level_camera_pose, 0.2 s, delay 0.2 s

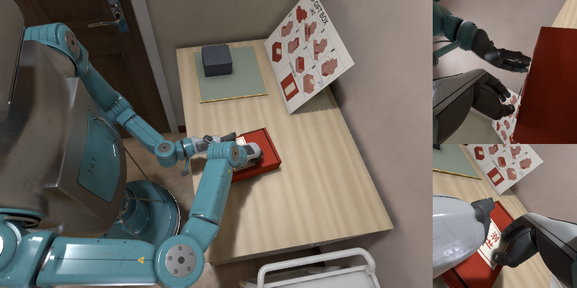R 102 796 334, -1 100 -1, 87 2 50, 37, tips 15 21 124, 21 75 125, 4 72 124. L 47 782 415, 62 53 57, -73 65 19, 17, tips 15 -31 124, 21 -62 125, 4 -63 125. Base. Camera 1704, 0 89 45, 100 -1 0
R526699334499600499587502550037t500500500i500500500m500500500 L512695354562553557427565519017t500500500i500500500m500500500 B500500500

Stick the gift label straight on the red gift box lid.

R525702333497600498587504550037i500498501m500501501 L512696353562553557426565519017
